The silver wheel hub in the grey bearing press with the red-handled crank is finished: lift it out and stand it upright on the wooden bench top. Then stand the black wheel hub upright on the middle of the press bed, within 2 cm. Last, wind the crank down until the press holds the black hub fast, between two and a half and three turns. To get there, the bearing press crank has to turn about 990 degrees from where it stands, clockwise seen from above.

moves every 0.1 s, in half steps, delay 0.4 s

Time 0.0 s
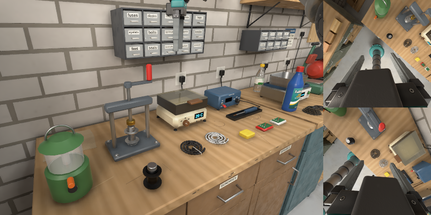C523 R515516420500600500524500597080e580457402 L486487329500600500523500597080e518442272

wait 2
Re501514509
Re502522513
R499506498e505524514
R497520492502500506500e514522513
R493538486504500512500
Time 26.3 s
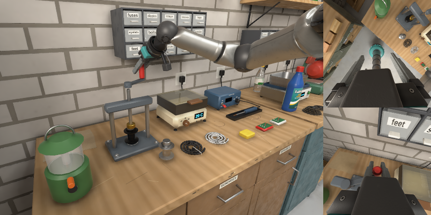C523 R476540443450564559577501564021e571522406 L485487329500600500523500597080e518443272

R514500493499484498500
R507500485499468498500
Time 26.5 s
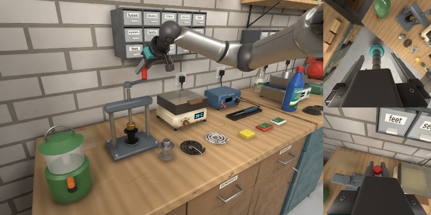C523 R478540441451564560578500563021e573522407 L485487329500600500523500597080e518443272

R504500481500460500500
R503500476500458500500
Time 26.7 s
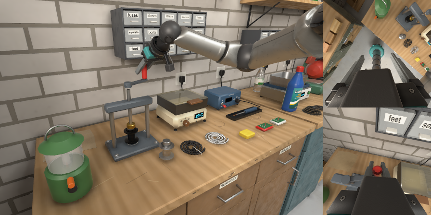C523 R478540441451564560578500563021e573522407 L485487329500600500523500597080e518443272

R505500472499460498500
R509500467499466498500
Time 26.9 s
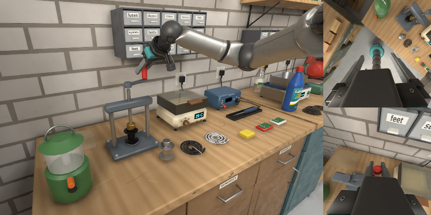C523 R478540441448564556573500568022e574521407 L485487329500600500523500597080e518443272

R520500462
R534500455499496498500
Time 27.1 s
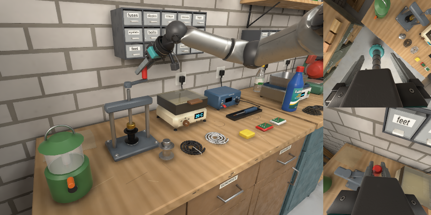C523 R478540440440564548563500578022e578520408 L486487330500600500523500597080e518442272

R543500439499506498500
R545500425499508498500
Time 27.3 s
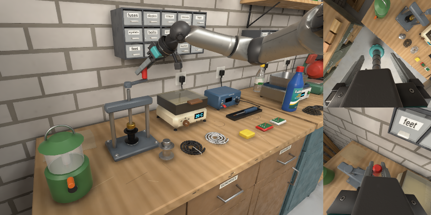C523 R477540439434564540552500586022e582517410 L485487330500600500523500597080e518442272

R537500409499508498500
R524502398499510498500
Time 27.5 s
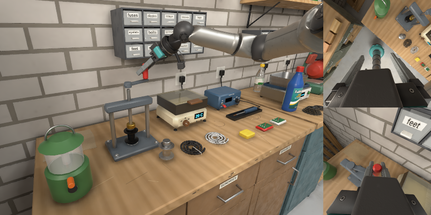C523 R479540437432564537548500588021e586515410 L485487330500600500523500597080e518443272

R507502391499510498500e462544490
R490500390499508498500e436564481
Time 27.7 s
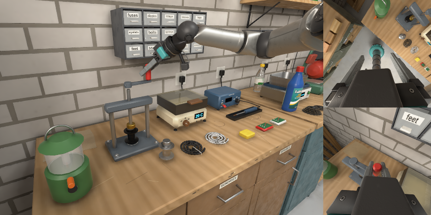C523 R483540432434564539551500586022e589512411 L485487330500600500523500597080e518443272

R469500395499506498500e415572471
R453500404499508498500
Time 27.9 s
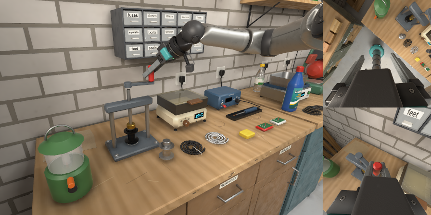C523 R487540425436564542555500584021e591511411 L486487330500600500523500597080e518443272

R434500419498516501500
R417500433500522500500
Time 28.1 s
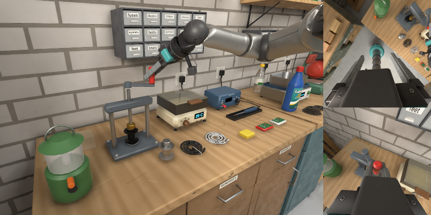C523 R488540417438564546560500580022e588514410 L486487330500600500523500597080e518442272

R404500449500526500500
R401500469500526500500
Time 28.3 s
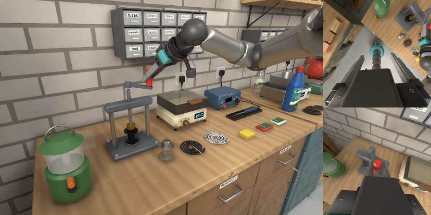C523 R485540407442564551566500575022e575525406 L487487330499600500523500597080e518442272

R406500490500526500500
R404500505501524502500
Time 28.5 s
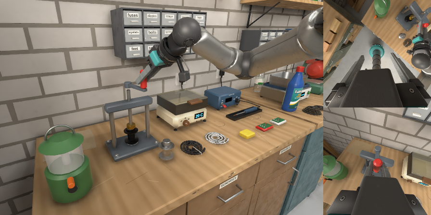C523 R480540401448564557574500568022e562530399 L487487329499600500523500597080e518442272

R412498517501524502500
R421500526501522502500
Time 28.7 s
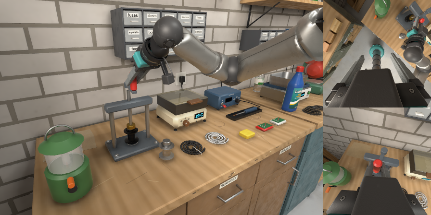C523 R474540399454565561580500560021e556531396 L487487329499600500523500597080e518442272

R432500528500518500500
R439498528500512500500
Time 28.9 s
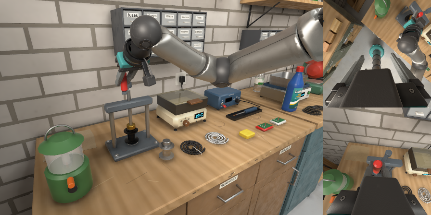C523 R466540399461565566586500551022e545530389 L487487329499600500523500597080e518442272

R449498521501498502500
R459500514501484502500
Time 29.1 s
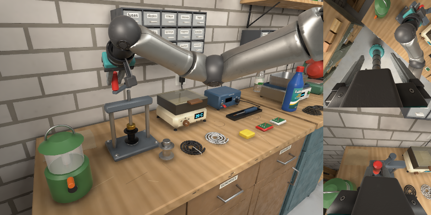C523 R460540400469564570591500541021e537528383 L487487329499600500523500597080e518442272

R466500507501470502500
R468500503500462500500e528502537
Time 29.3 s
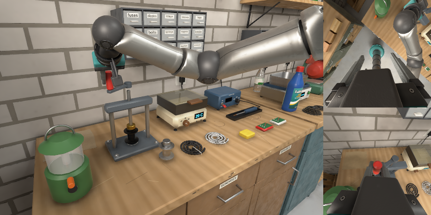C523 R455540404476565572595500532022e530523377 L487487329499600500523500597080e518442272

R470500502499456498500
R472502502499456498500
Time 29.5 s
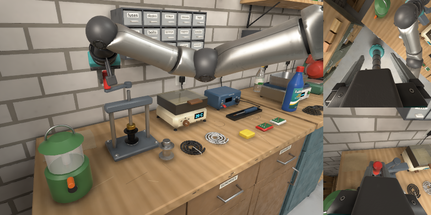C523 R453540405475564572594500533022e529523376 L487487329499600500523500597080e518442272

R477502501500456500500
R478502503500458500500
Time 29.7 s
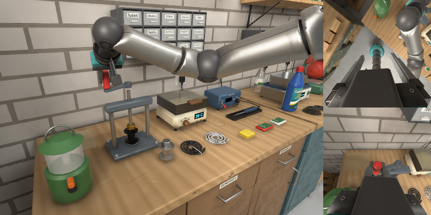C523 R453540405467564570591500542022e532524379 L487487329499600500523500597080e518442272

R481502504500456500500
R483502507502458499500
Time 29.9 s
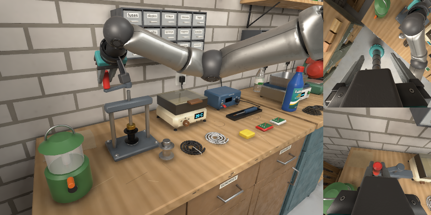C523 R452540405457565563583500556021e536524384 L487487329499600500523500597080e518442272

R484502509500460500500
R485502513500460500500
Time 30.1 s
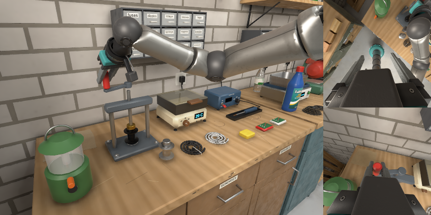C523 R451540405448564556574501567022e540525388 L487487329500600500523500597080e518442272

R484502516501460502500
R486502519501462502500
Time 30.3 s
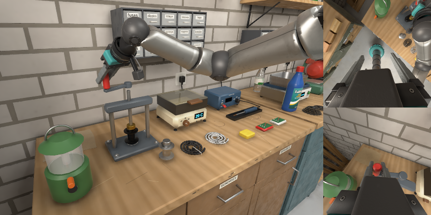C523 R450540404440565547562501578022e545526391 L486487329500600500523500597080e518442272

R485502520501462502500
R484502523501464502500
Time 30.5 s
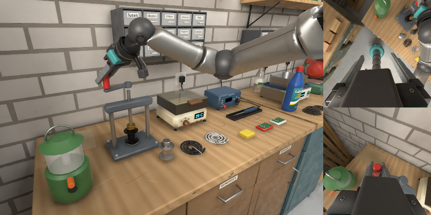C523 R449540404434565538550500587021e549525395 L486487329500600500523500597080e518442272

R482502530500476500500
R477502540500490500500
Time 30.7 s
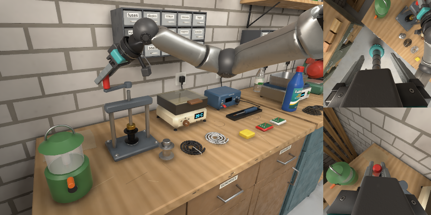C523 R448539403429565527536500593022e552525397 L486487328500600500523500597080e518442272

R471502554500506500500
R468502566500518500500
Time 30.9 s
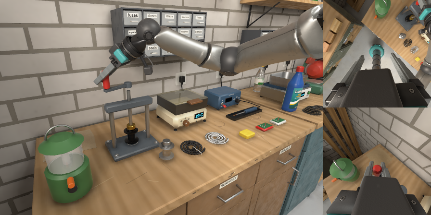C523 R447539402425564517522500598022e555524399 L487487328499600500523500597080e518442272

R468502580501526502500
R471502595500530500500
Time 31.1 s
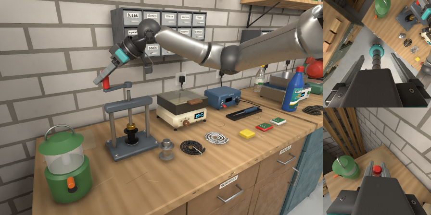C523 R446539402424564510514500599022e555523400 L487487328499600500523500597080e518442272

R478502612500534500500
R492502622500536500500
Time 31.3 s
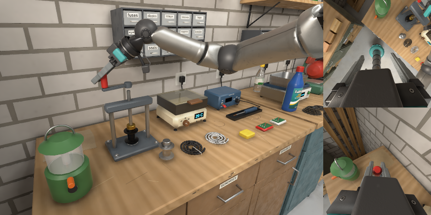C523 R444539405424564512516500599021e553522399 L486487328499600500523500597080e518442272

R511502626500536500500
R527502624500536500500
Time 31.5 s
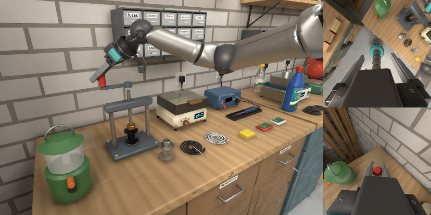C523 R441539410426564518524500597022e550522397 L486487328499600500523500597080e518442272

R544502620502536499500
R556502617502536499500
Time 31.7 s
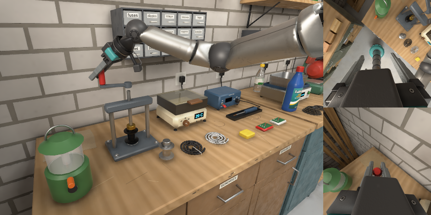C523 R438539419428564527535500594022e546520395 L486487328499600500523500597080e518442272

R567502604500534500500e526490523
R571502589500530500500
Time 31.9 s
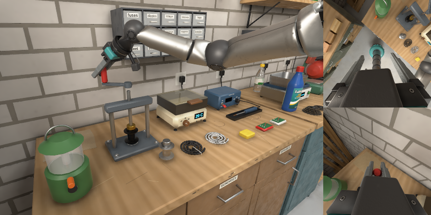C523 R439539427432564535546501589021e544519395 L486487328500600500523500597080e518442272

R569502572501526497500
R565504559501522497500
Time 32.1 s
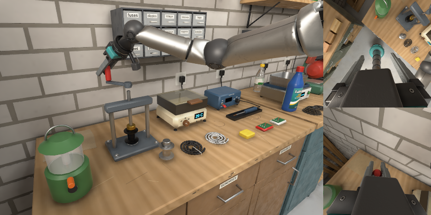C523 R441539435436564543556500583022e544518394 L485487328500600500523500597080e518442272

R553504549499514498500
hold
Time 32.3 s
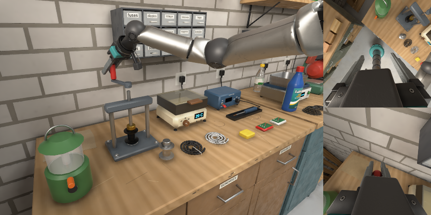C523 R446539442442564551567501575022e546517396 L485487328500600500523500597080e518442272

hold
hold
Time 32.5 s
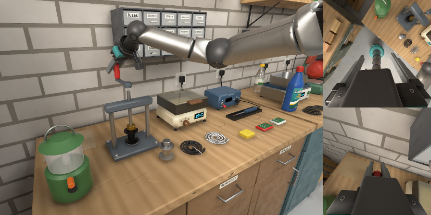C523 R449539444445564554571500571021e546517397 L485487328500600500523500597080e518442272

R520502518
R505500504501504497524
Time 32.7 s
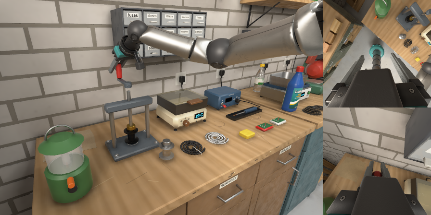C523 R450539445447564556573501568021e547517397 L485487328500600500523500597080e518442272

R500500500
R499500498500500500500
hold
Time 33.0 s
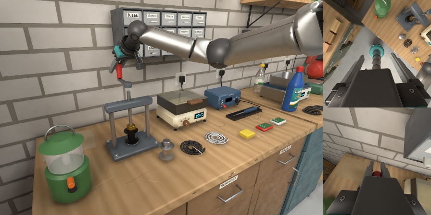C523 R450539445447564556573501568021e547517397 L485487328500600500523500597080e518442272

hold
hold
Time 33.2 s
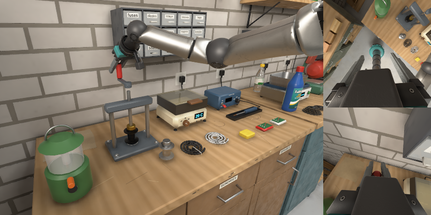C523 R451539445449564557574500567027e546517396 L486487329500600500523500597080e518442272

R502498499
R506492491
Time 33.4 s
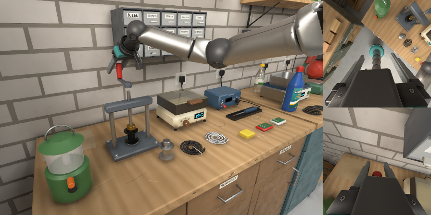C523 R450540445448564557574500567045e545517396 L486487329500600500523500597080e518442272

R513482484500500500505
R523468474
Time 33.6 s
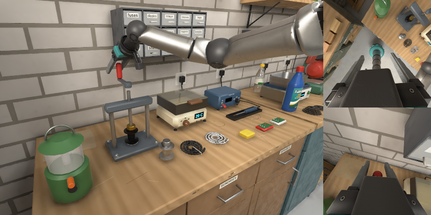C523 R451539445448564557574500567045e545517396 L486487329500600500523500597080e518442272

R534456465500500500520
R540446456
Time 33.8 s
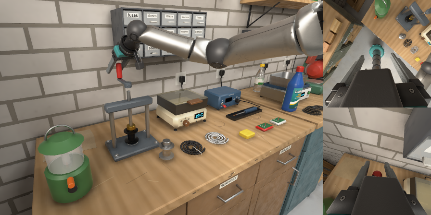C523 R451539445448564557574500567045e545517396 L486487329500600500523500597080e518442272

R543440453499500498517
R539442458
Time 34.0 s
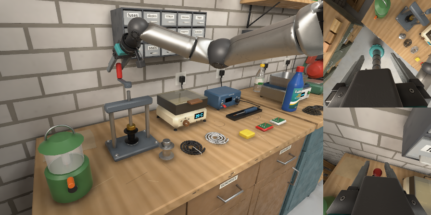C523 R452537442448564557574500567050e547517397 L486487329500600500523500597080e518442272

R533450463500500500506
R525462473
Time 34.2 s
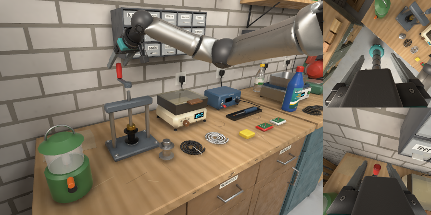C523 R456531438448564557574500567063e550517399 L486487329500600500523500597080e518442272

R515476483
R507488493
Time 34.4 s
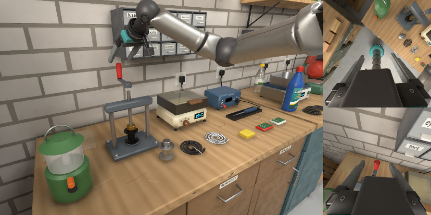C523 R461525433448564557574500567076e552517401 L486487329500600500523500597080e518442272

hold
hold
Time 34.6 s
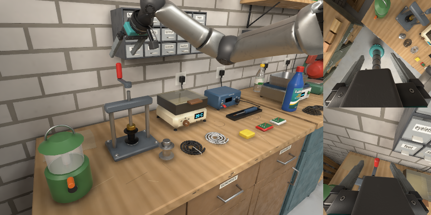C523 R464520430448564557574500567080e554515402 L486487329500600500523500597080e518442272

R500500500
hold
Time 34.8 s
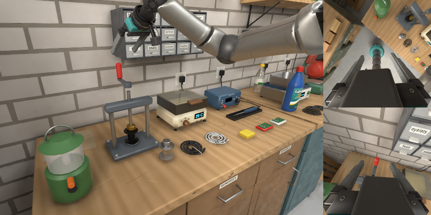C523 R466518428448564557574500567080e554515402 L486487329500600500523500597080e518442272

hold
hold
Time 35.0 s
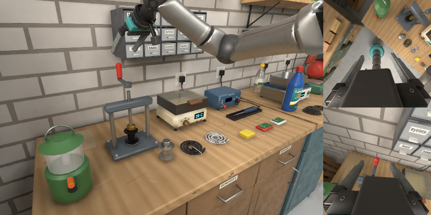C523 R466518428448564557574500567080e554515402 L486487329500600500523500597080e518442272

hold
hold
